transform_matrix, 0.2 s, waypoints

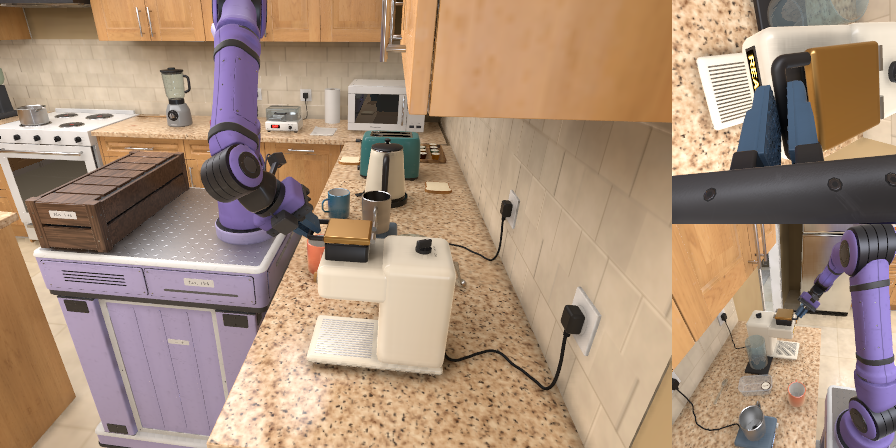R 521 -500 284, 54 50 -68, 78 1 63, 10. Camera 664 -1181 619, -12 89 -43, 99 14 0
matrix: -0.315 0.780 0.540 0.521 0.868 0.006 0.497 -0.500 0.385 0.625 -0.679 0.284; gripper: 0.010

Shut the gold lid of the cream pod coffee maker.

matrix: -0.313 0.782 0.539 0.521 0.867 0.004 0.498 -0.500 0.387 0.624 -0.679 0.284; gripper: 0.025
